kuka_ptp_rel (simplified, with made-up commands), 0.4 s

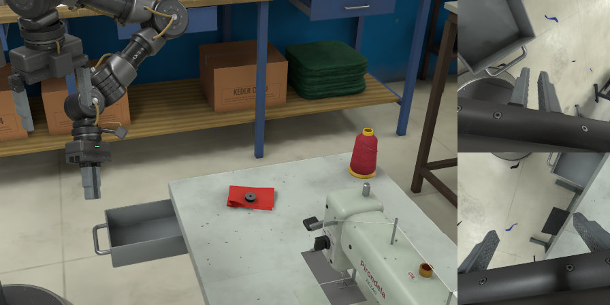R joints 132 -16 -122 92 -43 39 -157, 448 87 453, 0 0 -100, 0 100 0, 110. L joints 47 59 -117 134 17 -50 -67, 325 210 149, 46 -38 -80, 21 -83 51, 14. Torso joints 791. Camera 1221 -379 885, -55 66 -52, 77 64 0

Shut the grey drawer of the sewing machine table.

R: PTP_REL {A1 -0.03, A2 -0.07, A3 0.02, A4 0.01, A5 0.00, A6 -0.05, A7 0.06}
L: PTP_REL {A1 -11.25, A2 -7.92, A3 -0.62, A4 -10.97, A5 12.26, A6 8.55, A7 -11.10}
